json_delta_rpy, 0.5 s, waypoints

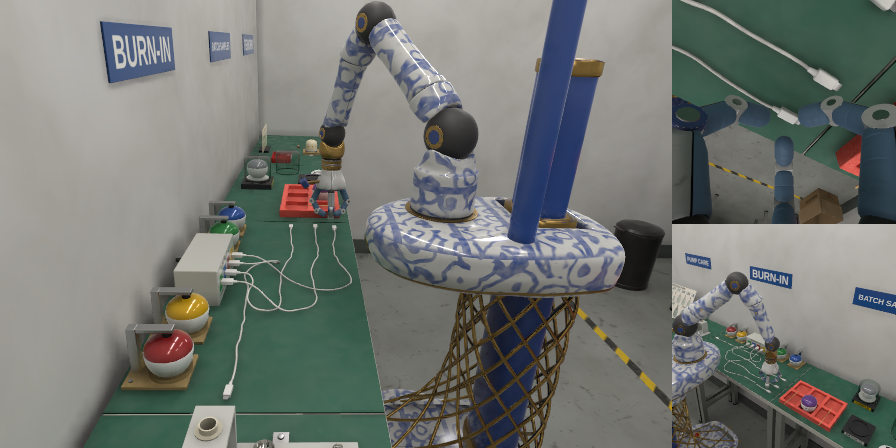R 296 -329 43, -1 6 -100, 0 -100 -6, 28, tips 0 -22 133, 19 11 133, -19 11 132. Base. Camera 349 953 535, -5 -93 -37, -100 4 4

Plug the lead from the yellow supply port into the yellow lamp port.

{"arm": {"position": {"x": -1.3, "y": 1.3, "z": -23.1}, "rotation": {"roll": -0.2, "pitch": -0.1, "yaw": 0.0}, "thumb": {"thumb_x": 0.0, "thumb_y": -0.3, "thumb_z": 0.4}, "index": {"index_x": 0.3, "index_y": 0.1, "index_z": 0.1}, "middle": {"middle_x": -0.6, "middle_y": 0.3, "middle_z": 0.4}}, "base": {"forward": -0.2, "left": 0.0, "turn_left": 0.0}}
